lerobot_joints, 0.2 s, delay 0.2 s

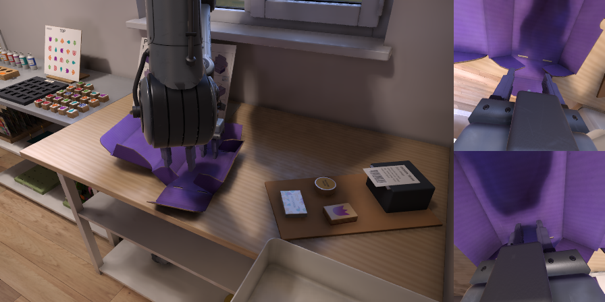R joints 8 35 -97 93 -7 -57 28, 57 -132 15, 0 0 -100, 96 -27 0, 30. L joints -2 26 -70 103 -27 -75 -7, 120 43 100, 0 0 -100, -96 28 0, 59. Torso joints 757. Base. Camera -44 768 619, 4 -83 -55, -100 -3 -3
{"right_j1.pos": 8.4, "right_j2.pos": 35.1, "right_j3.pos": -97.4, "right_j4.pos": 92.6, "right_j5.pos": -7.2, "right_j6.pos": -56.5, "right_j7.pos": 27.9, "right_grip.pos": 32, "left_j1.pos": -2.2, "left_j2.pos": 26.4, "left_j3.pos": -70.2, "left_j4.pos": 102.5, "left_j5.pos": -27.3, "left_j6.pos": -75.5, "left_j7.pos": -7.3, "left_grip.pos": 63, "t1.pos": 756.7, "forward.pos": 0.0, "left.pos": 0.0, "turn_left.pos": 0.0}

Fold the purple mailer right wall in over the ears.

{"right_j1.pos": 8.3, "right_j2.pos": 34.5, "right_j3.pos": -98.0, "right_j4.pos": 91.0, "right_j5.pos": -6.5, "right_j6.pos": -55.5, "right_j7.pos": 27.7, "right_grip.pos": 32, "left_j1.pos": -0.8, "left_j2.pos": 26.5, "left_j3.pos": -72.3, "left_j4.pos": 100.7, "left_j5.pos": -25.7, "left_j6.pos": -73.8, "left_j7.pos": -7.2, "left_grip.pos": 79, "t1.pos": 755.9, "forward.pos": 0.0, "left.pos": 0.1, "turn_left.pos": 0.0}
